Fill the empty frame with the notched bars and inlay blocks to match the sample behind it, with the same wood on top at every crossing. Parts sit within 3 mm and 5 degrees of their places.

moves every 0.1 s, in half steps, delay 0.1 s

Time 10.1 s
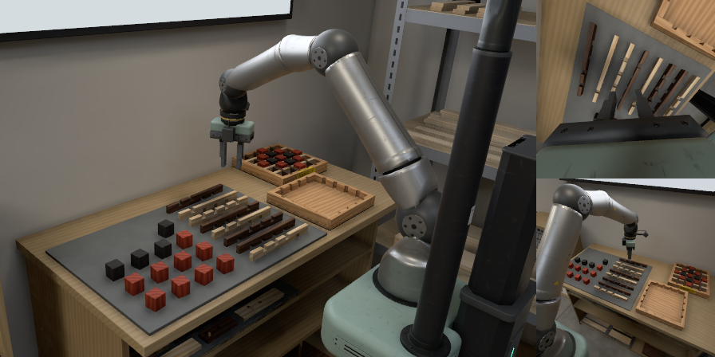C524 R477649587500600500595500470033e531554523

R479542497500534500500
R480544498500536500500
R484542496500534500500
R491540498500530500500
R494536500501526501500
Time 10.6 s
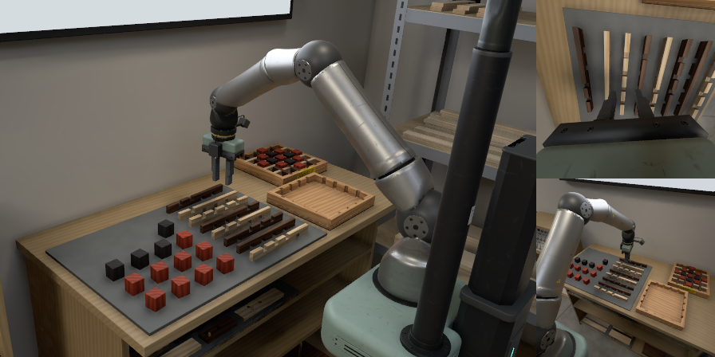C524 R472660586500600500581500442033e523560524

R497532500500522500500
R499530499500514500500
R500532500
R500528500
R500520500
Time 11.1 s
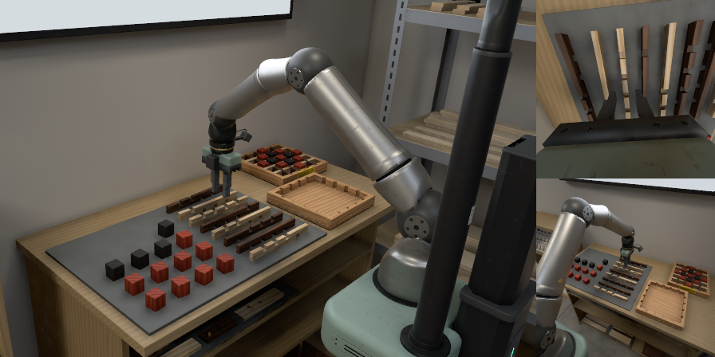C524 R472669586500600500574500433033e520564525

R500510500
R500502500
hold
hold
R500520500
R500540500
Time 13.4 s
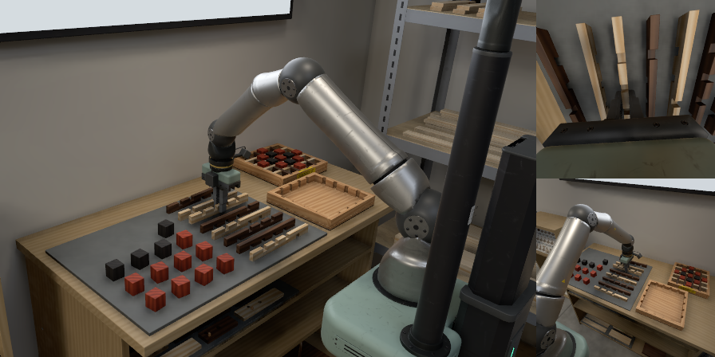C524 R472677586500600500574500432011e519567527

R540436510
R570444516
R587458521
R596470520500498500500
R600480522
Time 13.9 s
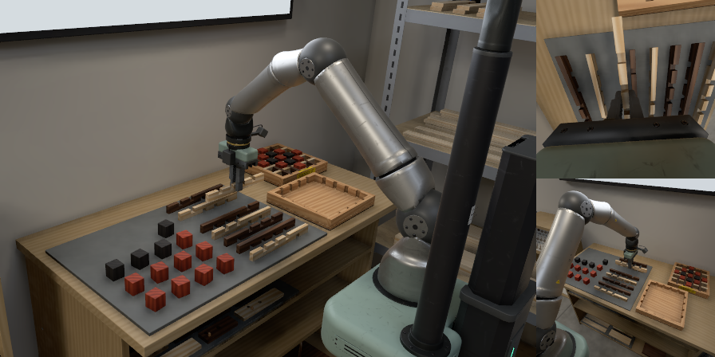C524 R488663590500600500574500433011e531555525

R601484523
R601488523
R601492523
R600496522
R600500522
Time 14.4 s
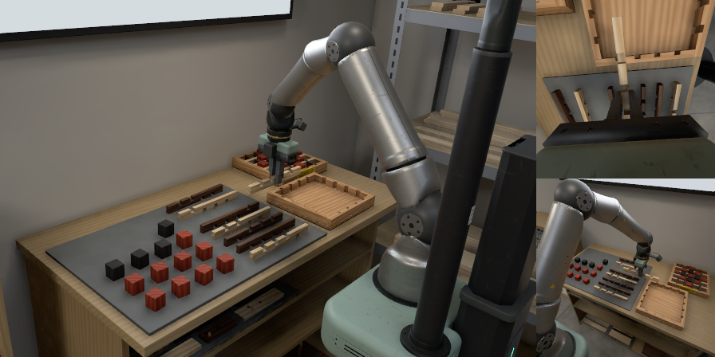C524 R516659596500600500574501433011e544548527

R601502523
R601506523
R600512522
R597514522
R588518519499498499500
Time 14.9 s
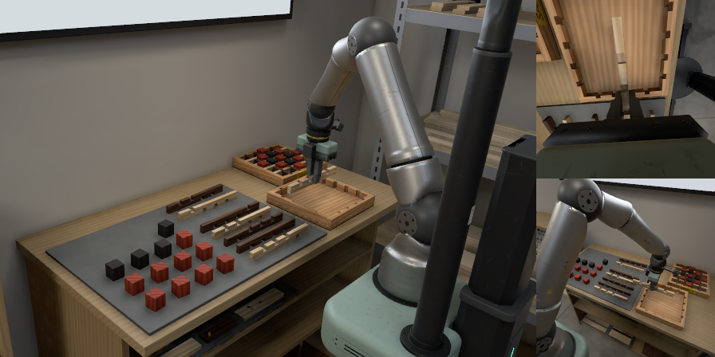C524 R543661602500600500574500433011e555547532

R577526517
R559534513
R541538508
R520538505
R504536501
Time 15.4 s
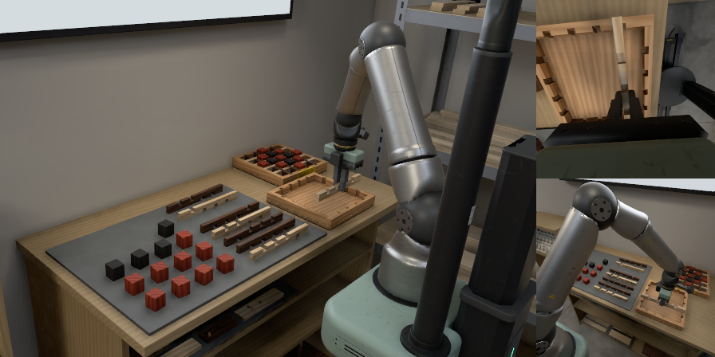C524 R560669605500600500575499434011e559551539

R499526501
R500516500
hold
hold
hold
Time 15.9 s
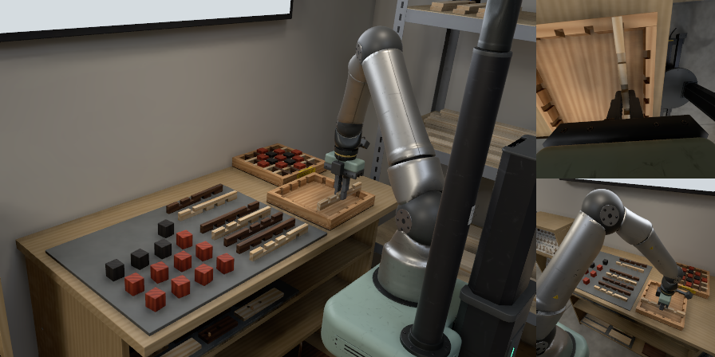C524 R560674606500600500575500434011e559552541

R499502499
R500504497
R501508499
R500510500
R500514500
R500516500
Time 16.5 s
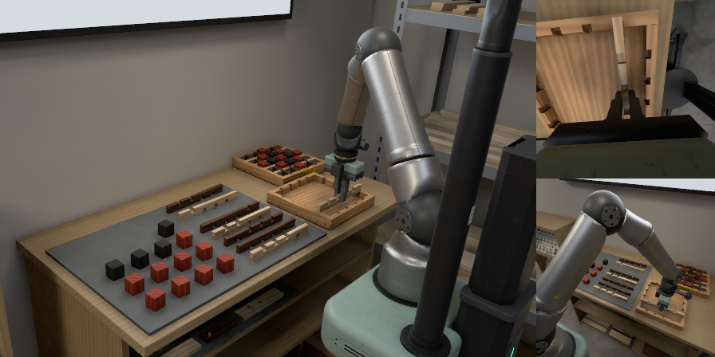C524 R560677605500600500575500434011e558553542

R500518500
R500518500
R500516500
R500514500
R500508500
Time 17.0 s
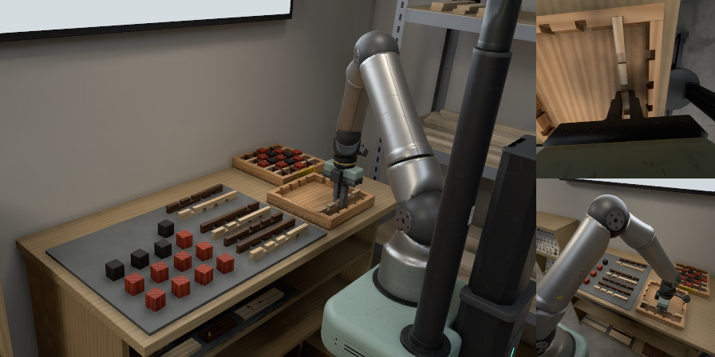C524 R560681605500600500575500434011e558556545

hold
hold
R500500500501500501515
hold
hold
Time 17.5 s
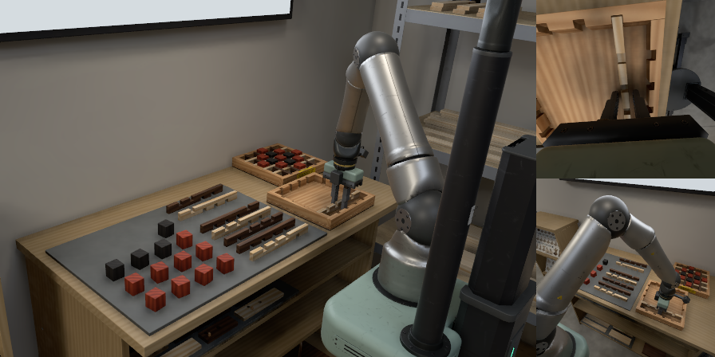C524 R560682605500600500575500434026e558556545

hold
R500496500
R500482500
R499462499
R491442495
R481430488499500499503
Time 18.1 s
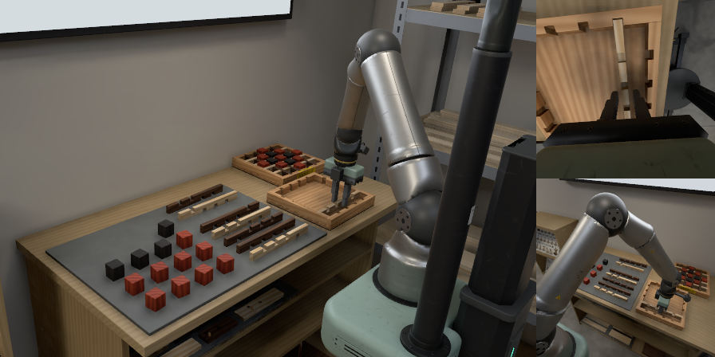C524 R560676605500600500575500434026e559552540

R459428470
R436436457
R421448446
R414464442
R410474438
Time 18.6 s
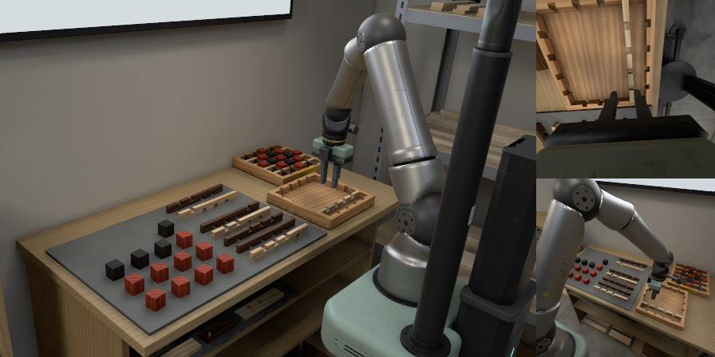C524 R544659595500600500575500434029e554542524

R410482438500502500503
R407490439
R407496439
R407502439
R410508438
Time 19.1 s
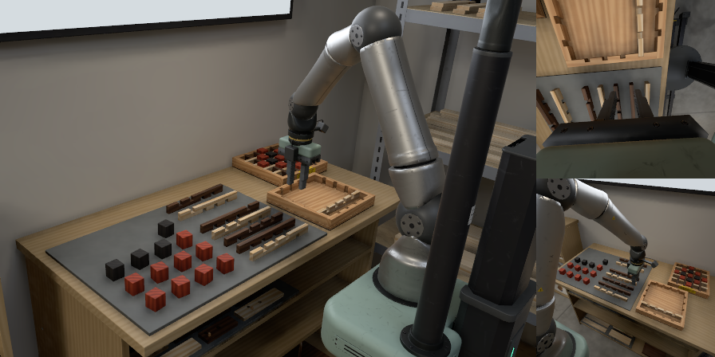C524 R519656578500600500574500433032e548540513

R416516441
R424522449
R439534460
R456542471
R478542485
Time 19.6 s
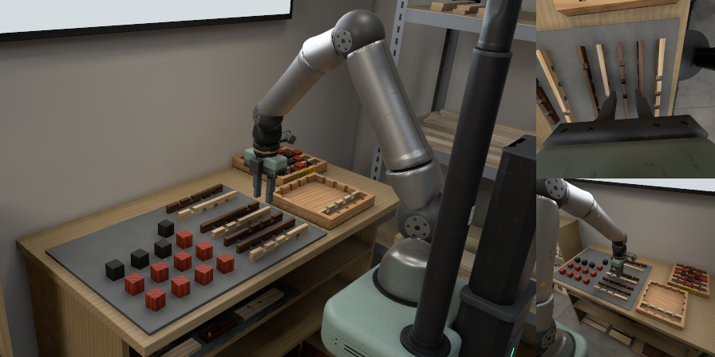C524 R500661565501600500574500433032e540542510

R493538496
R500530500
R500518500
R500508500
hold
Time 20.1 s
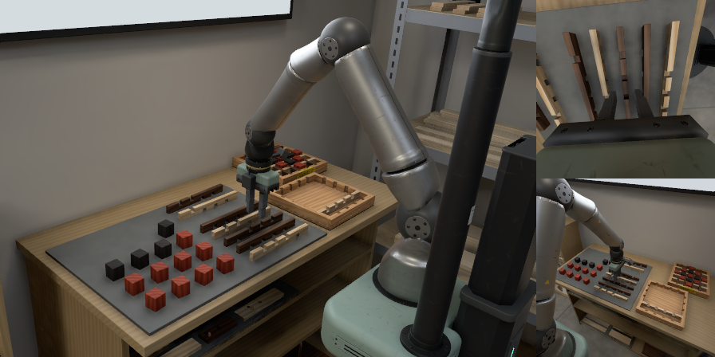C524 R497670563500600500574500433032e535546513

hold
R501520501
R501540501500502500500
R500548500
R500544500
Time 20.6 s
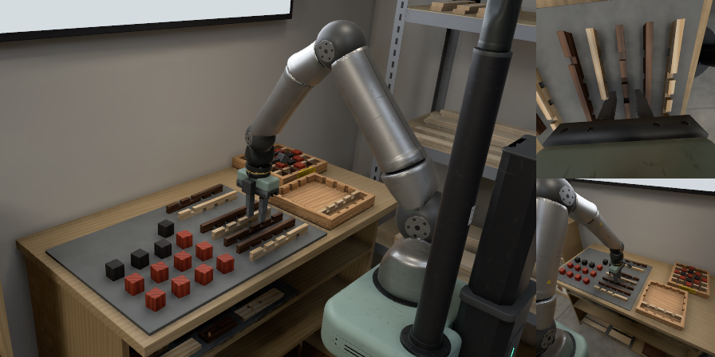C524 R497676563500600500574500432032e531549516

R500534500
R500524500
hold
hold
R500500500
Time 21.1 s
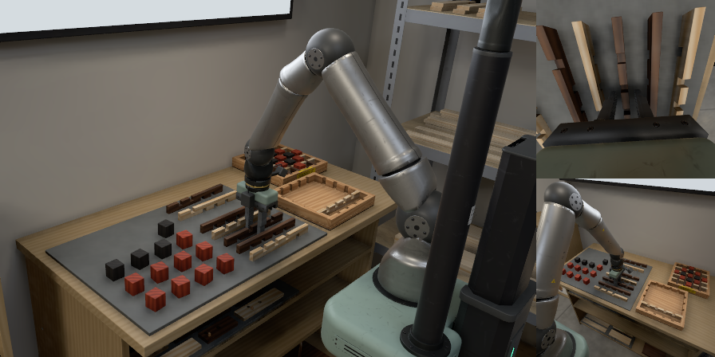C524 R497683563500600500574500432032e529552518

R500500500500500500468
hold
hold
hold
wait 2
R500482500
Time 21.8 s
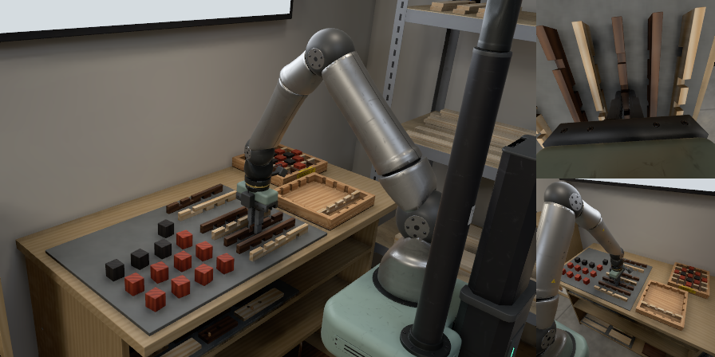C524 R497683563500600500574500432011e529552518

R500462500500498500500e522480491
R501444501500492500500
R507436507500482500500
R521434522500464500500
R537440540500448500500
